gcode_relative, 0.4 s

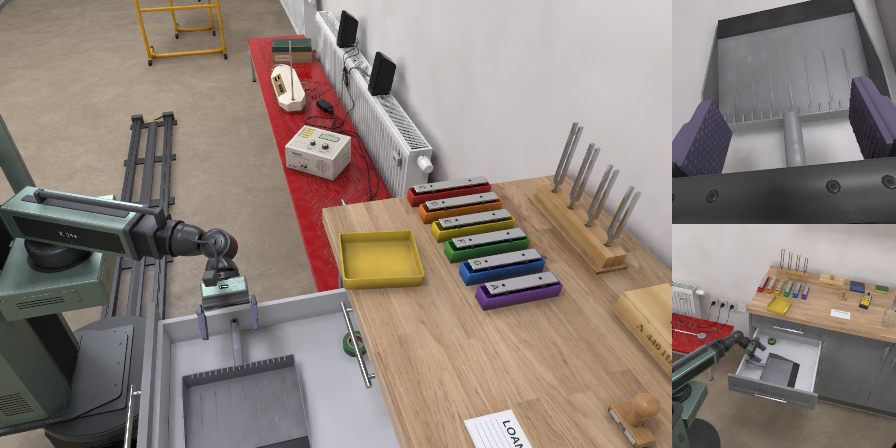R 442 -353 143, 0 -84 -55, -100 0 0, 94. Base. Camera 510 -1014 963, 18 74 -65, 97 -23 0

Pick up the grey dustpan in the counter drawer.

G91 G1 X0.0 Y0.1 Z-39.9 A0.2 B0.0 C0.0 S94.0
